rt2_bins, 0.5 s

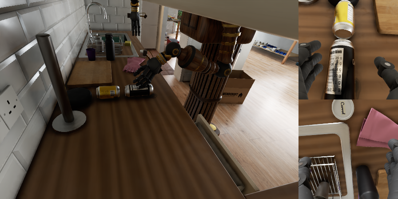R 435 -371 1114, 0 0 -100, 0 100 0, 126, tips 0 -75 145, 23 74 147, 0 74 147, -23 74 147. L 513 237 1003, 75 -2 -66, -3 -100 0, 91, tips 0 55 145, 23 -53 147, 0 -53 147, -23 -53 147. Camera 641 949 1374, -23 -79 -57, -97 23 7

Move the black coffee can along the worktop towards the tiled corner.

0 128 128 128 128 128 128 0 128 128 128 128 128 128 128 128 128 128 128 128 127 129 126 128 128 130 72 128 126 128 128 128 128 128 128 128 128 128 128
